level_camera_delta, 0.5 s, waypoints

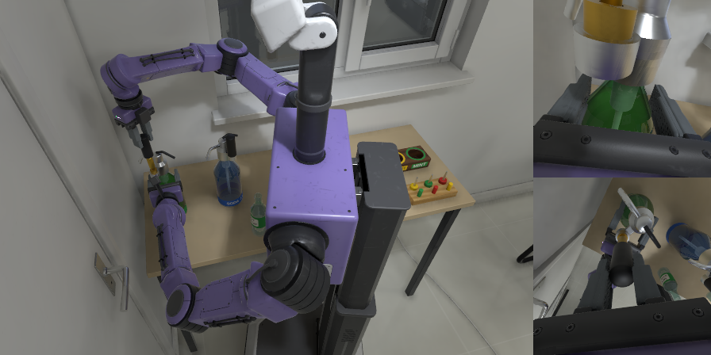R -363 684 819, 0 100 0, 56 0 83, 28. L -359 892 874, -29 14 95, 96 0 29, 74. Base. Camera 1075, -1 72 70, 100 2 0

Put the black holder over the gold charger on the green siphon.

R500552500499500501490 L500501500500500500491 B500500500
